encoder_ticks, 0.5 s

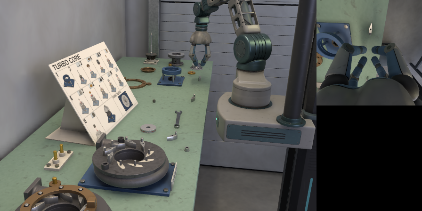R joints 90 -33 27 92 -1 61 166, 289 -514 113, 0 1 -100, -74 67 0, 26, tips 0 -23 158, 22 0 157, 0 22 158, -22 0 158. Torso joints 573. Base. Camera 160 1299 555, 17 -92 -35, -98 -19 1
3070,1675,2353,3100,2038,2743,3934,26,0,-23,158,22,0,157,0,22,158,-22,0,158,573,0,0,2048

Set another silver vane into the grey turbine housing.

3061,1727,2511,2983,2045,2699,4004,25,0,-22,158,21,0,157,0,22,158,-23,0,158,573,0,0,2048
